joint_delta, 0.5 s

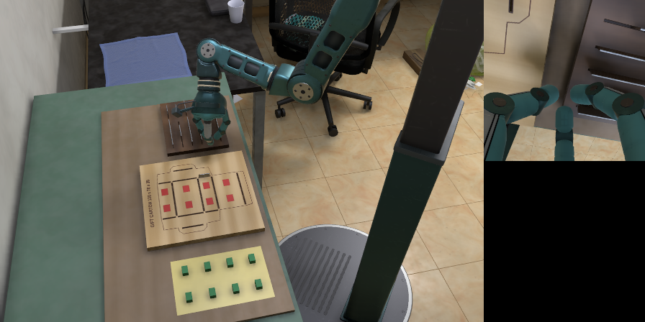R joints -6 12 91 42 -110 86, 419 107 68, -1 1 -100, 38 -93 -1, 15, tips 0 -15 152, 14 8 152, -13 8 152. Torso joints 766. Base. Camera -134 980 1016, 33 -62 -71, -89 -46 0

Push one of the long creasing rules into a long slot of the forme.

R622520453488517471501t500500500i499499500m500500500 B500500500
